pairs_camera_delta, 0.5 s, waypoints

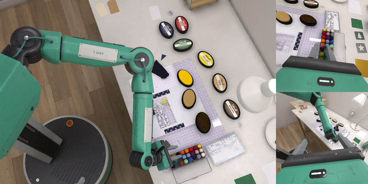R -131 305 1003, 41 -59 69, 90 17 -39, 110. L 163 255 1321, 73 0 68, 34 87 -35, 31. Camera 2307, -7 -37 -93

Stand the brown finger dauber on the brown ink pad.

R: position x=+0 y=-1 z=+0 rotation rx=-0.1 ry=+0.1 rz=+0.0 | L: position x=+0 y=+2 z=+1 rotation rx=-0.1 ry=+0.0 rz=+0.0
